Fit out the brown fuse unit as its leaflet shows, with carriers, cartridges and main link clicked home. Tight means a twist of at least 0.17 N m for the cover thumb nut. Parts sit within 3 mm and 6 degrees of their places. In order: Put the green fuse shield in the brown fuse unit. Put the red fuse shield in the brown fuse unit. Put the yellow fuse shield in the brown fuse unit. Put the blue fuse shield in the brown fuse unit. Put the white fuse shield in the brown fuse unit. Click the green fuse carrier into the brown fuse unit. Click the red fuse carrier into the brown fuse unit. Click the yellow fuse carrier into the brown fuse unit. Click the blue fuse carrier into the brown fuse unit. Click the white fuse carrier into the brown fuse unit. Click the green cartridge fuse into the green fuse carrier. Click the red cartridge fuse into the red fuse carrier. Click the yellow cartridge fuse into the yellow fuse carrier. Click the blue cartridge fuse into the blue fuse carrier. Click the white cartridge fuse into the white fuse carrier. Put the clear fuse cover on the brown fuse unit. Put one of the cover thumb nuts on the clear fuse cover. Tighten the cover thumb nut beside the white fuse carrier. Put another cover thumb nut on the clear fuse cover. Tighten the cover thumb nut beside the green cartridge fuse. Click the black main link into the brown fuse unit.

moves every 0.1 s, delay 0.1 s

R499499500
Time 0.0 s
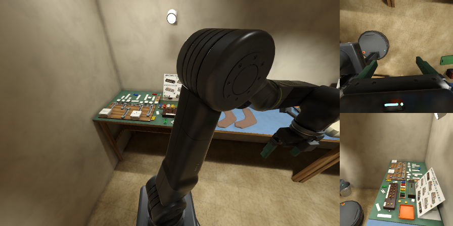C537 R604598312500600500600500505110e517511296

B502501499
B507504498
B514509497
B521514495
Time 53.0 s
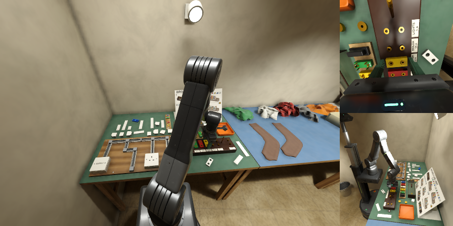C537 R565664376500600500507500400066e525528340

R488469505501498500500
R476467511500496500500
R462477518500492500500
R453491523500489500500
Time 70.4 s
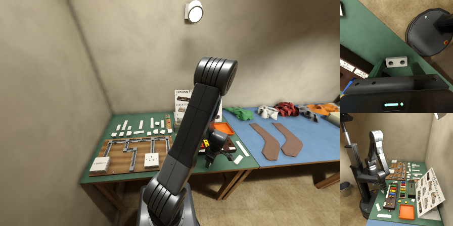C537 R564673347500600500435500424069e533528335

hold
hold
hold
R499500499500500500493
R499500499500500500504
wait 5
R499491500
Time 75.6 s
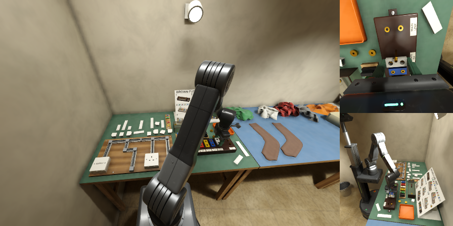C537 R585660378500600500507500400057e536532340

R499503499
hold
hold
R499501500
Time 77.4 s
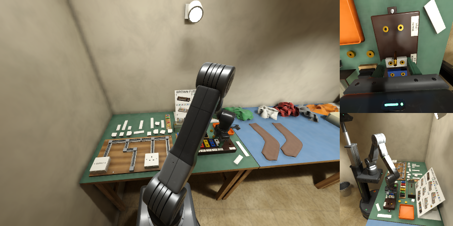C537 R585663378499600500507500400057e537534342

R499499500500500500500
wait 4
R499499499500500500510
R499499499500500500509
hold
hold
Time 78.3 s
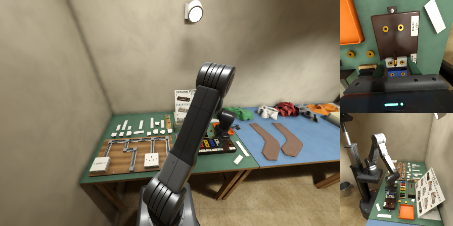C537 R585663377499600500507500400066e537534342

hold
hold
R500490500
R498480501
R491470508
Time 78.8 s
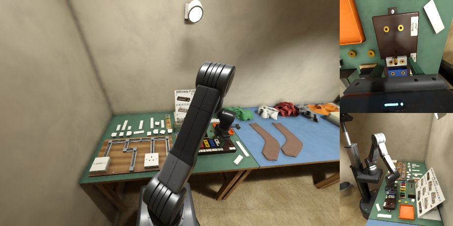C537 R584659378499600500507500400066e535532340

R482466517
R471474528500499499500
R463486535
R460494539500499500500
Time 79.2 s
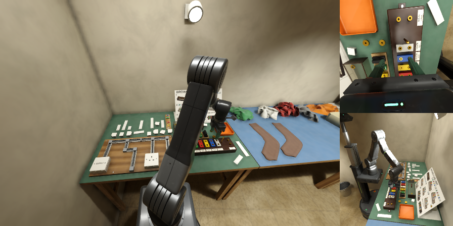C537 R574649389500600500508500400066e526528340

R462498537501499500500
R470508528501499500500
R480518518
R491521508
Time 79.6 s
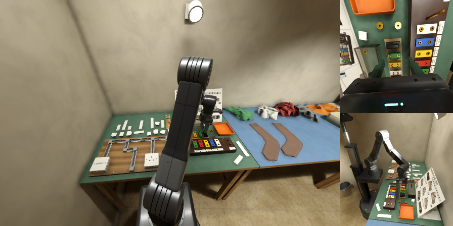C537 R562652402500600500509500400066e521531347

R497517502
R499510499
R499504499
R500501499
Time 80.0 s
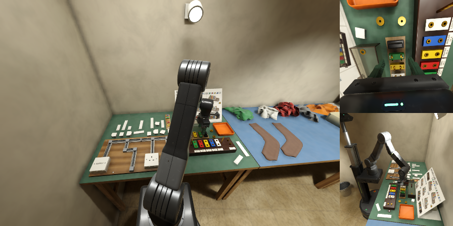C537 R561658403500600500509500400066e521533350

hold
hold
R499499499
R499500499500500500496
R499506499
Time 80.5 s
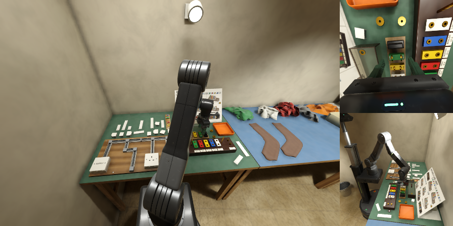C537 R561658403500600500509500400066e521533350

R500512500499501500500
R500519500
R499523499500501500500
R499519498
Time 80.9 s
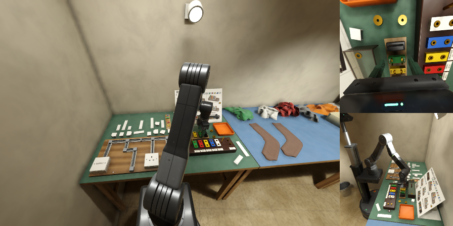C537 R561666403500600499508499400063e523538354

R499512499
R499506499
R499503499
hold
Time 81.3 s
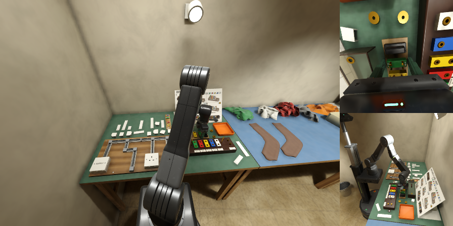C537 R561670403500600500508500400062e524540356

hold
R500499499500500500482
hold
R499499499
hold
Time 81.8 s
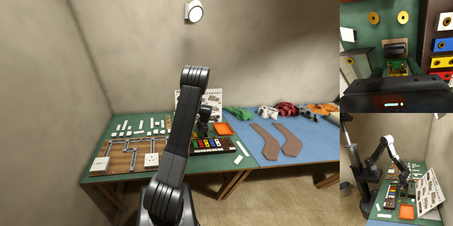C537 R561670403500600500508500400062e524540356

hold
hold
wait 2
R499490499
R499478499
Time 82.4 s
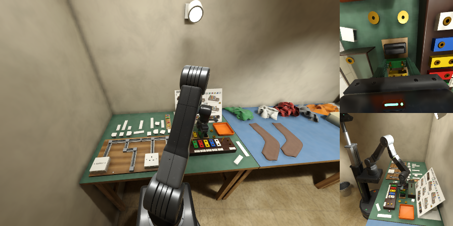C537 R561668402500600499508500400053e524539356

R498462497
R496451494
R491448485
R486453475
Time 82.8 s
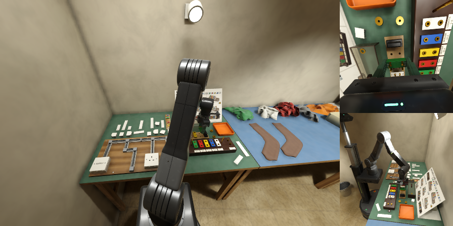C537 R559650400500600500508500400053e519529344

R481465465
R478477461
R479488462
R481498466
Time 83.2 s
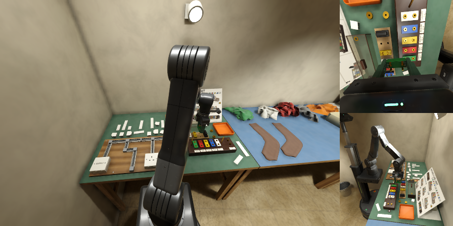C537 R551639385500600500508500400053e511518329

R483514469
R485529473
R491535483
R496532493
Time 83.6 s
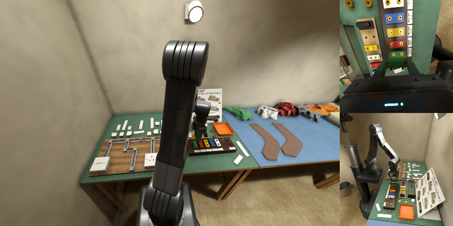C537 R545649375500600500508500400053e511518329

R499522499
R499511500
hold
hold
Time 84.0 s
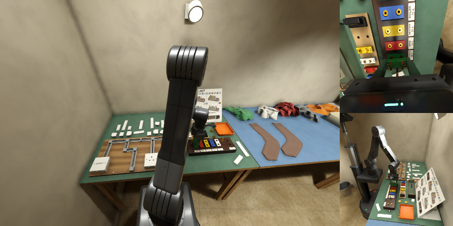C537 R545656374500600500508500400053e512521333

hold
R501500499
R503500500
R502502500501501500500
R500504499
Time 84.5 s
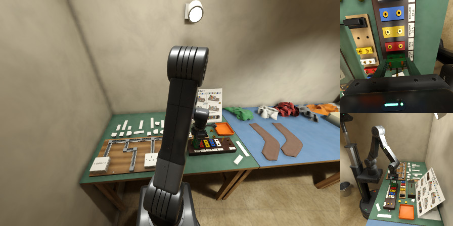C537 R546656374500600500507500400053e513521334

R499507499500500499500
R500509499
R499511499500500500500
R499512499
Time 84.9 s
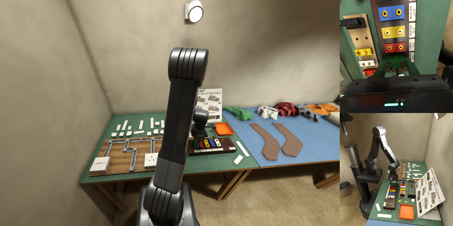C537 R546659375500600500507500400053e514522336

R499514499
R499516499
R499513499
R499512499
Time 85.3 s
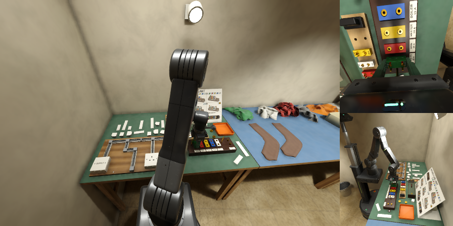C537 R546660375500600501507501400053e514523338

R499508499
R499502499
R499499499
R499497499
hold
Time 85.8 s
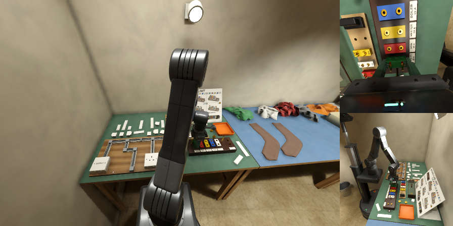C537 R546660374500600501507501400053e514523337

hold
hold
R499498499500500500510
hold
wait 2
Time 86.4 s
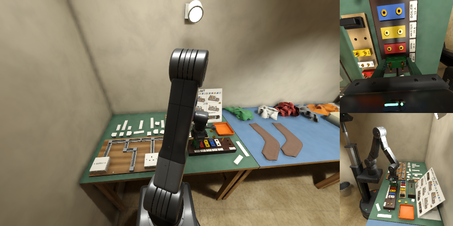C537 R546660374500600501507501400063e514523337

hold
hold
hold
R500500499
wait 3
R499490499
R499479500
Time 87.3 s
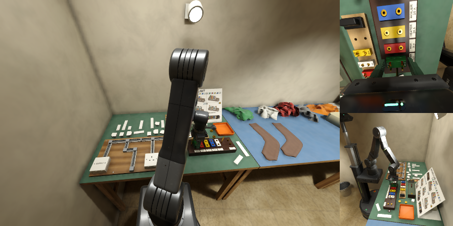C537 R546659374500600500507500400063e513522335

R497464503
R494457508500500500503
R486467519
R478487531500499500500
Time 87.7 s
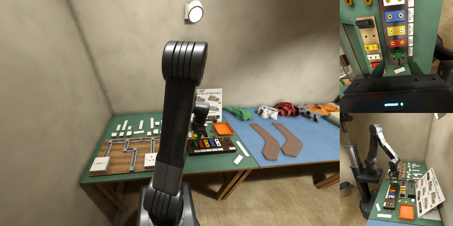C537 R543643379500600501507501400066e508517327

R473506540
R472518542499499500500
R476524536500499500500
R481525527
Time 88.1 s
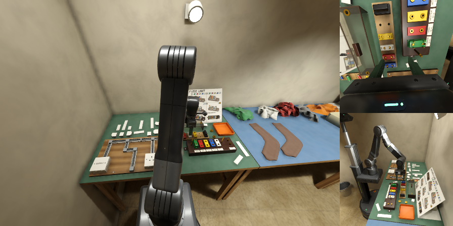C537 R532649395501600500509499400066e505523339

R489521514
R496517504
R500510499
R500505499
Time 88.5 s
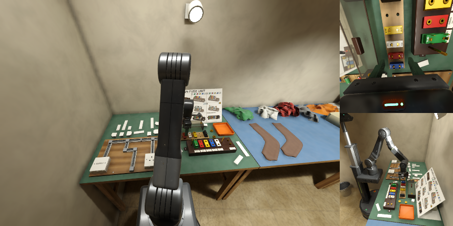C537 R530657399500600500509500400066e504527346

R500502499
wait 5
R500499499
hold
hold
R499506500
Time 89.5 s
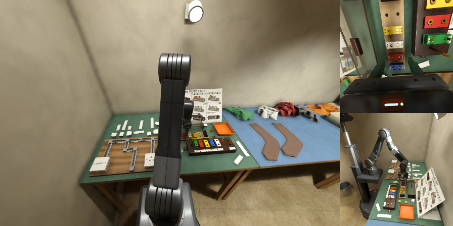C537 R530658399500600500509500400066e505527346

R498513501500501500500
R498520500
R499523499
R500520499
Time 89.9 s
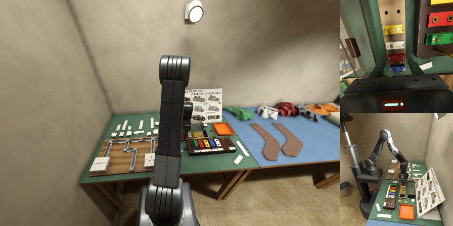C537 R529664400500600500508500400066e505531352

R500513499
R500506499
R499503499
hold
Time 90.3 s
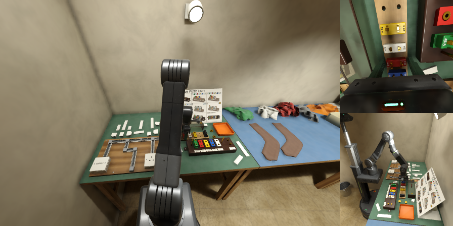C537 R529669400500600500508500400066e506533355

hold
R500499499500500500478
hold
hold
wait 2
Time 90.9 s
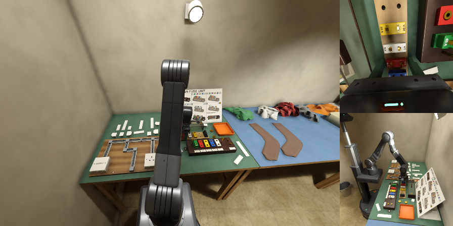C537 R529670400500600500508500400053e506533355

hold
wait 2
R500489499
R500478499
R501462497
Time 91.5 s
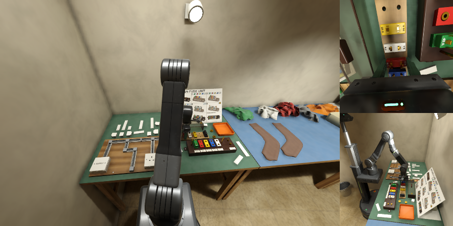C537 R529665400500600500508500400053e505531352

R504451495
R511447488
R520453481
R530466472
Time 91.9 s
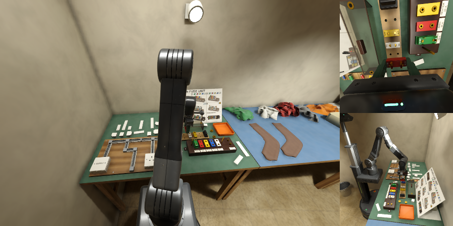C537 R534645395500600501508501400053e505521336

R536481466
R534494467
R530503471499501500500
R527514474
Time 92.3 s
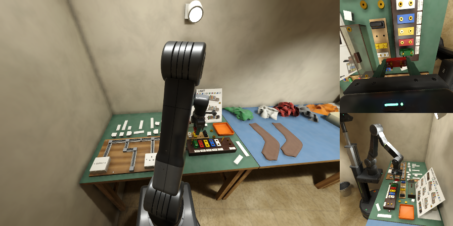C537 R548641382500600500508500400053e510518327

R525524477
R516531484
R506531493
R501521498
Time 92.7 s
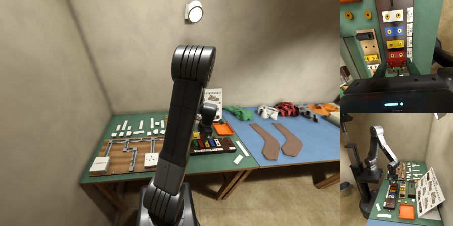C537 R555653375500600499507500400053e517521333

R499510499
R499503499
hold
hold
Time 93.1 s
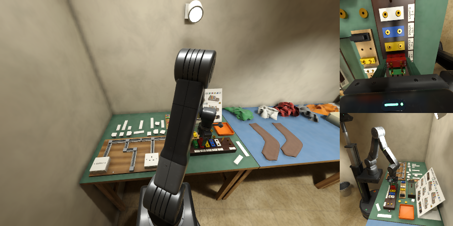C537 R555656375500600500507500400053e518523335

hold
R499502499
R498505499
R498508499
R499509499
R500510499
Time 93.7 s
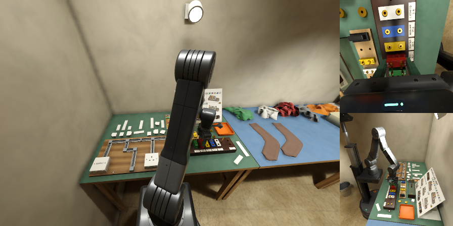C537 R555658375500600500507500400053e519524337

R499512499
R499514499
R500516499
R500513499500500500500
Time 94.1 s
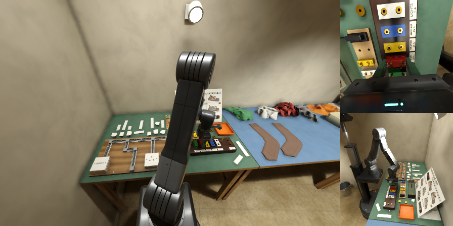C537 R555660376500600500507500400053e520525339

hold
R500508499
R499502499
R499499499
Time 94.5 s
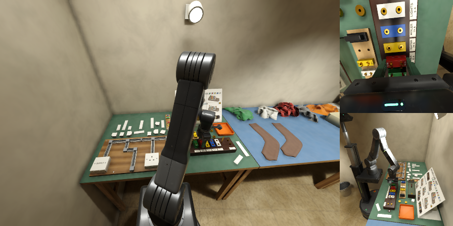C537 R555660375500600500507500400053e519525338

R500497499
hold
hold
hold
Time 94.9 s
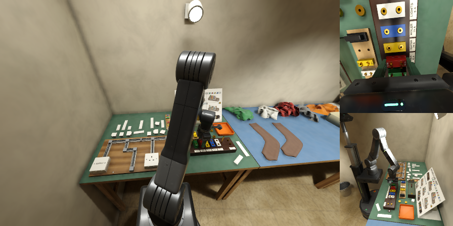C537 R555660375500600500507500400053e519525338

R500498499500500500510
hold
R500499499
hold
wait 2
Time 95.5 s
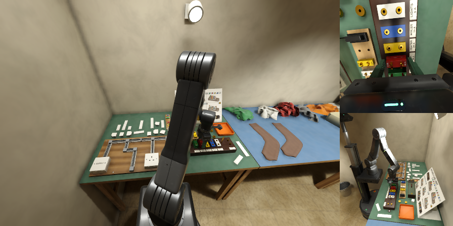C537 R555660375500600500507500400063e519525338

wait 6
R498491499
R498481500
R498468503
R498463508500500500503
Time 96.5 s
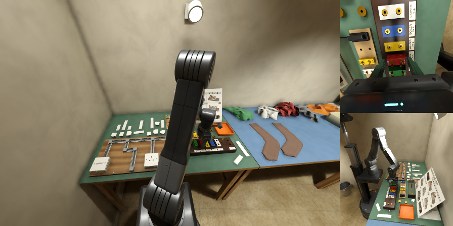C537 R555655375500600500507500400063e517521333

R495473522
R492491535
R490506545
R491513547
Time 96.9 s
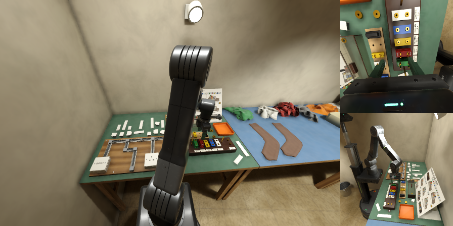C537 R553646387500600500507500400066e514523336

R492518538
R494520526
R497518513501499500500
R498514503
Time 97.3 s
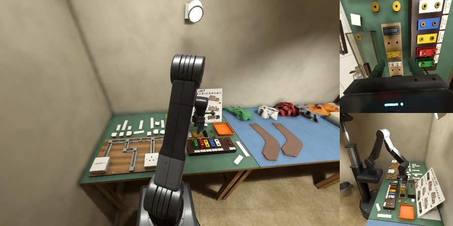C537 R550654401500600499508499400066e515530348

R499508499
R500504499
R500501499
hold
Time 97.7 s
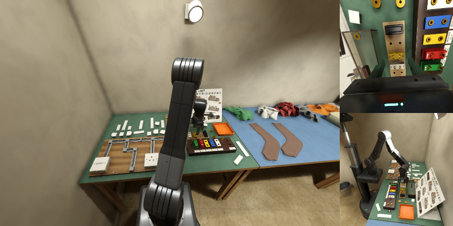C537 R550658402500600500508500400066e516531349

hold
R499506499
R499513499500501500500
R499520499
R499523499
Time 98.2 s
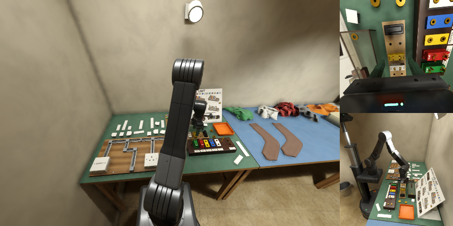C537 R550662402500600500508500400066e517533352

R499520499
R499512499
R499506498
hold
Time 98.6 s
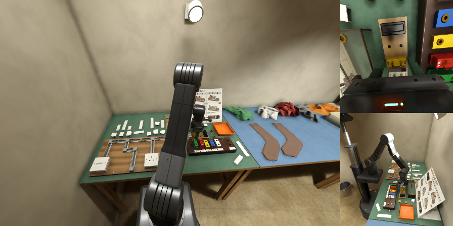C537 R550669402500600500507500400066e518537356

hold
R500500500500500499478
hold
R499499499
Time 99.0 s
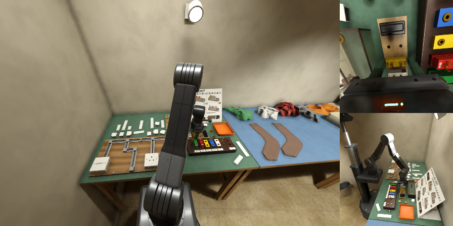C537 R550670402500600500507500400066e518537356

hold
hold
hold
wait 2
R500490499
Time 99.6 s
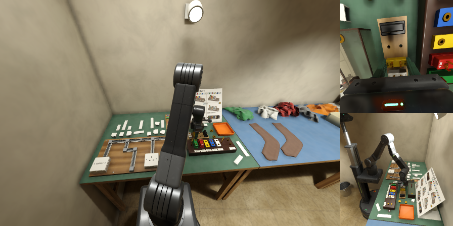C537 R550670401500600500507500400053e518537356

R500479499
R500463498
R501452495
R506448487
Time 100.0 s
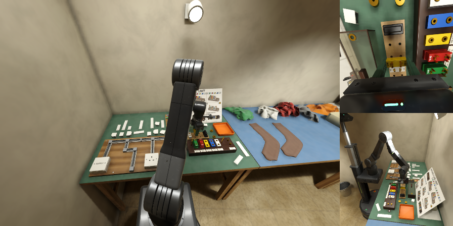C537 R550656401501600500507500400053e515530347

R512453478
R518465469
R521477463
R520488464
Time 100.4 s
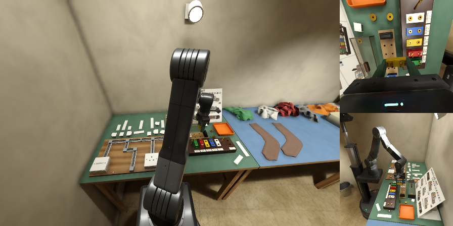C537 R557640389500600500507500400053e515521333

R518498467
R515515472
R513529477
R508535486500500500500
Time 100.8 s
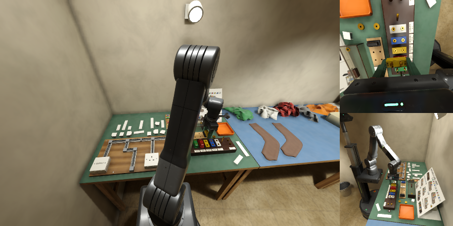C537 R564646377500600500508500400053e519521330

R502532495
R499521499
R499510500
R499502499
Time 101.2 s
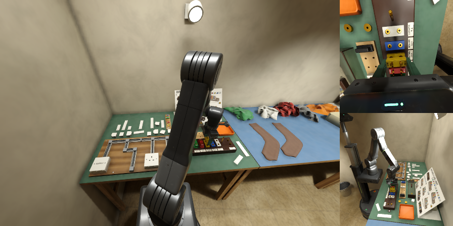C537 R565656376500600500507500400053e523524336

hold
hold
hold
R499502500
R498504500
